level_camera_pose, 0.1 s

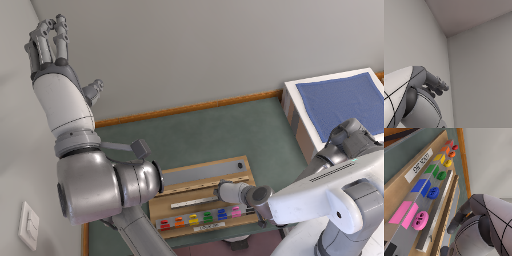R 47 1177 711, 5 70 71, -100 0 8, 12, tips 17 31 122, 18 72 124, 7 47 80, -11 43 71. L -213 383 493, -4 17 98, 37 92 -14, 104, tips 9 10 133, 25 -112 135, 6 -113 135, -11 -113 131. Base. Camera 1235, -6 76 65, 100 8 0
R512794428505570571400500508012t500500500i500500500m500500500r500500500 L447596373496517598537592486104t500500500i500500500m500500500r500500500 B500500500

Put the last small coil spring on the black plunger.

R512794429507588547401500516012
